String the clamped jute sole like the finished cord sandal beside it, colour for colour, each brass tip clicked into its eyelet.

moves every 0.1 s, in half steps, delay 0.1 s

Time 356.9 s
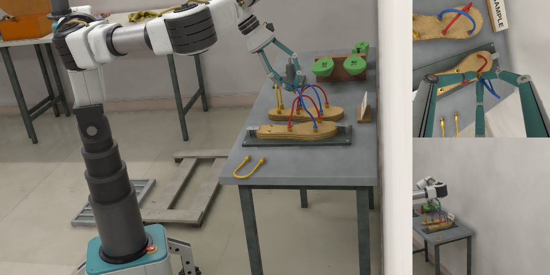C525 R538640618547587484543462418011t500483699i510502698m491502697e477568546

R482594505462412515500
R489580502464416513500
R492562501466422510500
R494542501474440509500
R497526500482460505500
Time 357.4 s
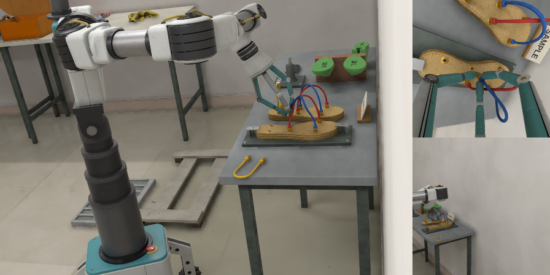C525 R535658619546588489583453470011t500483699i510502698m491502697e476573544

R499510502490478503500
hold
hold
hold
hold
R494504501500500493500
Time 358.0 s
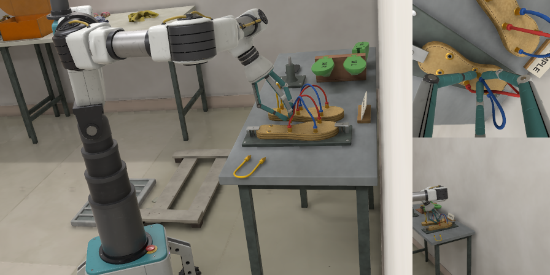C525 R535661619545589491587454484011t500483699i510502698m491502697e476573544

R492508501499500487500e498500499
R492512501498500489500
R497506500
R499506502
R500504500
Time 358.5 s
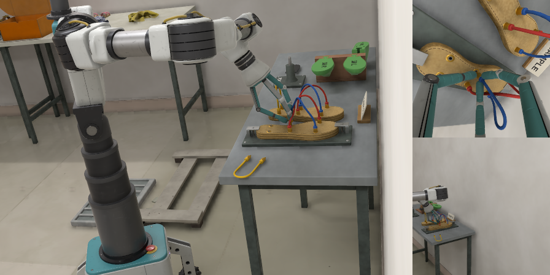C525 R534662619550586490584449485011t500483699i510502698m491502697e476573544

R500504500
R500502500
R499504502
R497504500
R496506502
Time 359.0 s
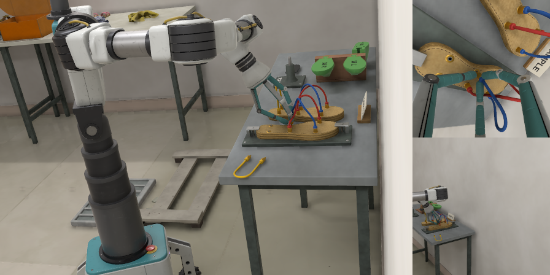C525 R535664619550586490584449484011t500483699i509502698m491502697e477574544

hold
R496504502
hold
hold
R497504500500500503500
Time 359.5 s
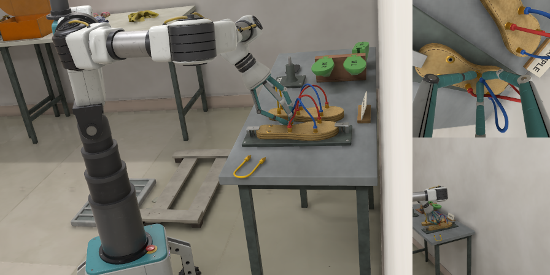C525 R535664619551586490584448484011t500483699i510503698m491503697e477574544

R494508501501500506500
R496510499502500511500
R497510500502500514500
R503510500503500520500
R506510499503500524500
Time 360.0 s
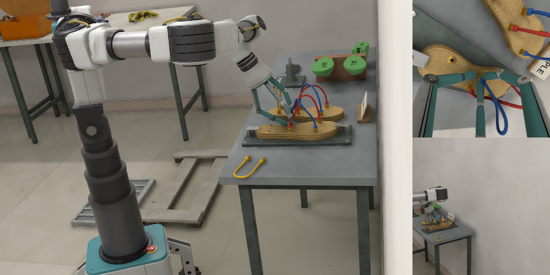C525 R534665619546588491587453484012t500483699i510504698m491503697e476575544

R504510498503500520500
hold
R497508500501500506500
hold
hold
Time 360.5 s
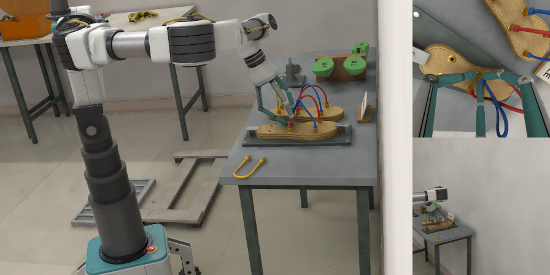C525 R535665619537592493591462483012t500483699i509505697m491504697e477575544

Rm512497496
R497508500501500506500i507505502m493506502
R498504499501500513500i508506503m492507503
R501498498503500520500i509506503m492507503
R506488499506500526500i503502501m494504502
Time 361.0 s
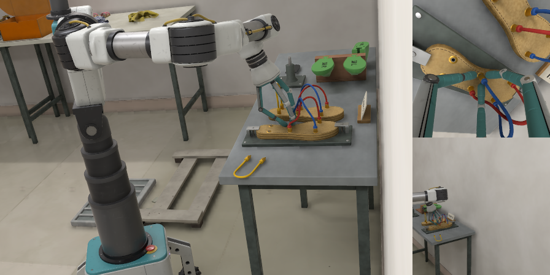C525 R534666619533594493592466483022t500484699i516509700m485509699e477575544

R506484502506500529500i499499500m497503501
R508484503506500529500m499501500
R508486503505500521500
R503490502504500512500i499499499m502498499
Rm503498499
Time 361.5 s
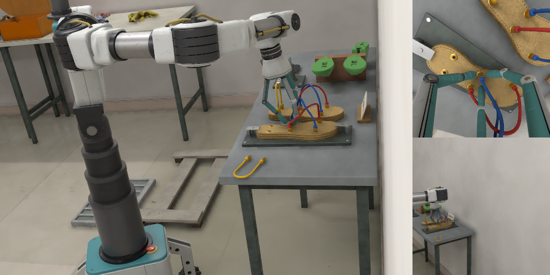C525 R535664619515599497597484481025t500483699i516509700m482511700e478576546

Rm503498499
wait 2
R499498502t500505500i496498500m504497500
R500500500
Rt500505500m504498500
Rt500505500i496498500m504498500
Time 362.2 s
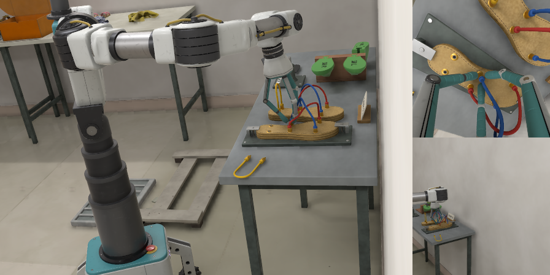C525 R535664619514599498597486481015t500487699i512507699m488507699e478576547

Rt500505500m504498500
Rt500499500i496498500m504498500
R499500502t500504498i496497498m504497498
R499502502t500511496i488493495m512492495
R496506502t500518494i480489491m520489491
R494510501t500518493i479488490m521488490
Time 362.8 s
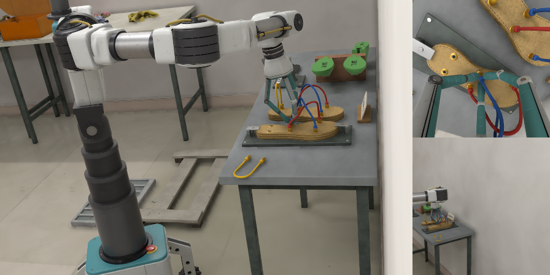C525 R535664619514599498597486481007t500490699i509505699m491505699e478576546

R494516501
R494522501i480488491
R494526501
R493526500
hold
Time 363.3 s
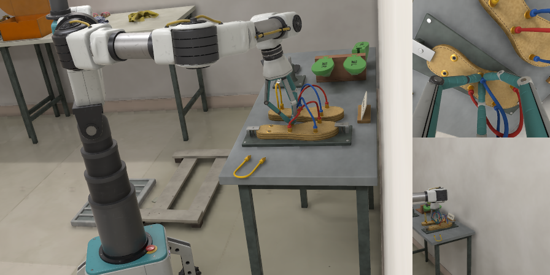C525 R535665619515599498597485481006t500494698i509507699m491507699e478577546

hold
R496524499
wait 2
R494524498t500516494i477485489m523484489
R494526498i476484489m524484489
R491526499
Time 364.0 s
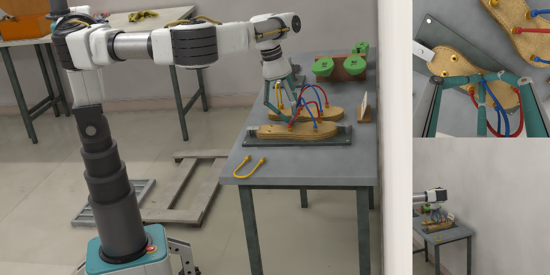C525 R535665619515599498597485481006t500495697i509507699m491507698e478577546

R491526499
R492526497
R492520497
hold
hold
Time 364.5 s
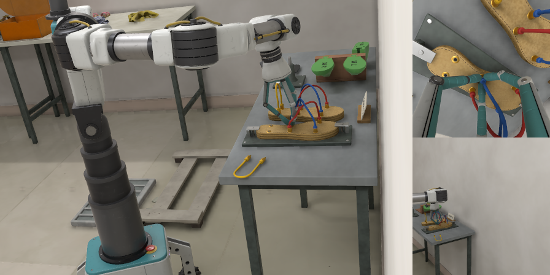C525 R534666619515599498597485481005t500495697i509507699m491507698e478578546

R494508498i477485489
R494496498t500509497i484488493m517488493
R494486498t500496500i497496498m503496498
R494472498t500488502i506501500m494501501
R491440499503506500500t500487502i507502500m492503501
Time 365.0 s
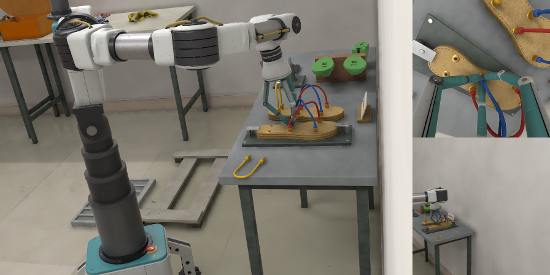C525 R534666619514599498597485482008t500492697i511507699m491507698e478577546

R490408498510516497500i506502501m491504502e481464475
R486380495519534494500t500497501i503502501m496502501
R484366491530548492500i500501500
R479358485537560492500t500501500i499500500m501500500
R472358478541564494500
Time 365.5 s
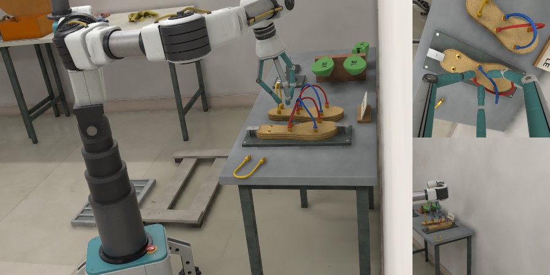C525 R532641618519598508589486456025t500481700i516510699m483510700e470569536

R456372462543564498500
R439396445546564501500
R421448425548564505500
R410502412549562507500
R411554411549562510500
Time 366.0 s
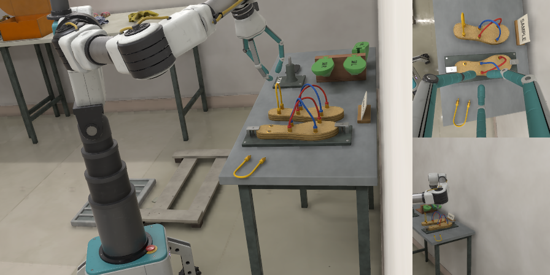C525 R522623609528592527562504421024t500482700i516509700m484510700e454569520

R417584417550560513500
R424604427551558514500
R431614434553556518500
R438622439554554521500
R444626444554552524500
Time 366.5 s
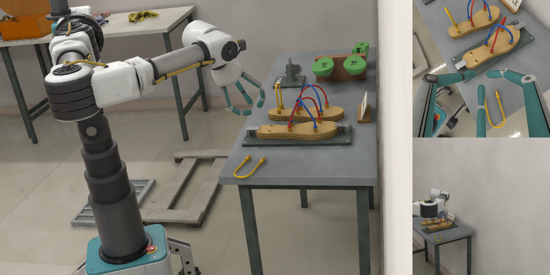C525 R506642593535581547522541412024t500482700i516509700m484510700e416580503

R451624451556550525500e396516491
R461620458555550526500e426524497
R471606468554546528500
R480590476549540527500
R487564484537530521500
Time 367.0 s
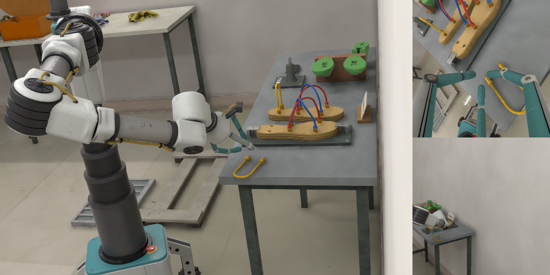C525 R497666585540566564482574435024t500482700i516509700m484510700e395583501

R493540493524520514500e494516501
R497518498513512506500e500506500
hold
R496500502502502501500
hold
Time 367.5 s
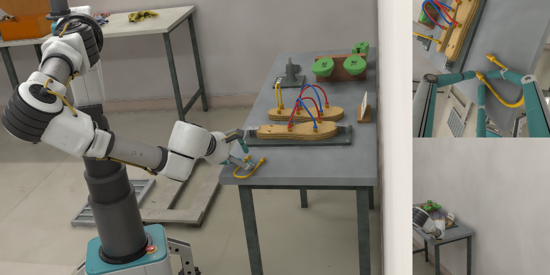C525 R497673584543560568469580449024t500482700i516509700m484510700e394586501

hold
R499496502
R500496507t500503499i497498499m504498499
R504496515t500509497i490494496m511493496
R505498523499498502500t500503499i496498499m504497499
R505502523t500498501i502501501m497501501
R505504521e526492498
